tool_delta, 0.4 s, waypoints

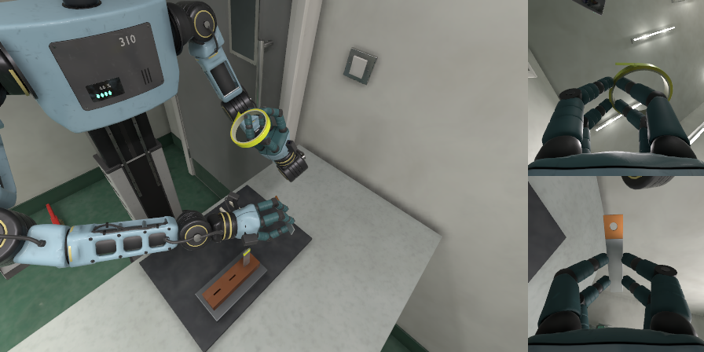R 83 533 336, 91 26 32, 24 -97 11, 14, tips 19 -16 129, 19 14 130, -19 15 130, -19 -15 130. L 5 318 448, -47 -86 -19, -35 38 -86, 1, tips 19 7 130, 19 -10 130, -19 -12 132, -19 5 130. Base. Camera 730, 5 75 66, 100 -6 0

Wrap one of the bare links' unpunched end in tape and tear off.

R469532487478489448486t500518491i500471483m500472484r500530483 L487492513539476429499t502481490i498533475m498532481r498471480
